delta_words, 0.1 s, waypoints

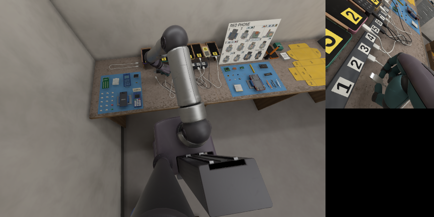R 28 758 604, 0 100 2, 100 0 6, 5, tips 18 32 107, 18 58 108, 6 45 63, -10 42 56, -22 41 51. Base. Camera 793, 0 93 36, 100 0 0

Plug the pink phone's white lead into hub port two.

R right 8 down 20 away 8 ccw 4 close 5t501511494i503487493m500500501r500500500l501499501
